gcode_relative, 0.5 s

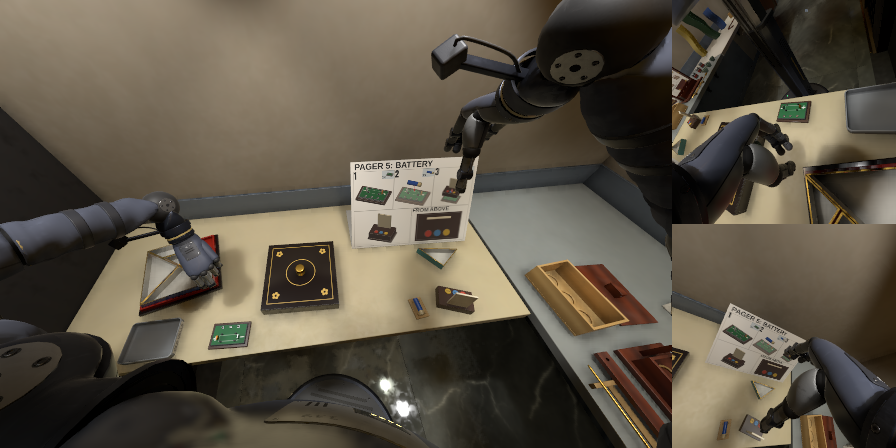R 492 -127 447, 0 0 -100, 100 0 0, 96, tips 15 -12 123, 21 106 124, 4 106 125, -13 107 122, -28 104 102. L 337 426 105, 4 10 -99, 60 80 10, 15, tips 15 -32 124, 23 -62 125, 6 -62 125, -10 -41 65, -21 -39 59. Base. Camera 126 15 678, 63 12 -76, 19 -98 0

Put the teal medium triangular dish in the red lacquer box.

T2 G91 G1 X40.9 Y-112.6 Z7.7 A-1.7 B3.7 C15.6 S14.8
